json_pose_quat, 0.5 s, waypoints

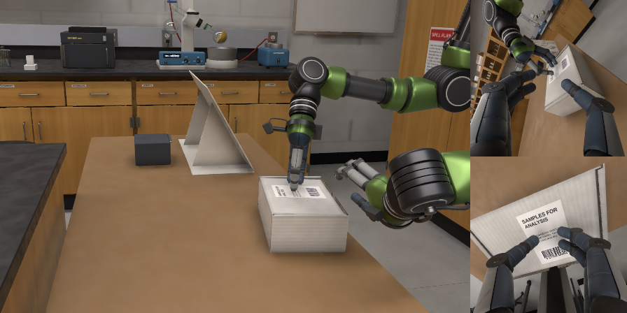R 520 -64 109, 4 0 -100, -10 -100 0, 29, tips 0 -24 146, 12 22 147, -12 22 147. L 421 95 160, 40 -91 -12, -48 -10 -87, 40, tips 0 29 146, 12 -28 147, -12 -28 146. Base. Camera 569 940 464, 8 -95 -29, -99 -10 3
{"right": {"position": [0.520, -0.064, 0.109], "rotation": [0.001, 0.999, -0.048, 0.020], "gripper": 0.029, "thumb": [0.000, -0.024, 0.146], "index": [0.012, 0.022, 0.147], "middle": [-0.012, 0.022, 0.147]}, "left": {"position": [0.421, 0.095, 0.160], "rotation": [0.025, 0.329, -0.671, 0.664], "gripper": 0.040, "thumb": [0.000, 0.029, 0.146], "index": [0.012, -0.028, 0.147], "middle": [-0.012, -0.028, 0.146]}, "base": [0.000, 0.000, 0.000]}

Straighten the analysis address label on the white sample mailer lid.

{"right": {"position": [0.515, -0.064, 0.093], "rotation": [0.001, 0.999, -0.032, 0.019], "thumb": [0.000, -0.023, 0.145], "middle": [-0.012, 0.023, 0.146]}, "left": {"position": [0.423, 0.108, 0.161], "rotation": [0.001, 0.322, -0.678, 0.661], "gripper": 0.039}, "base": [0.000, 0.001, 0.000]}
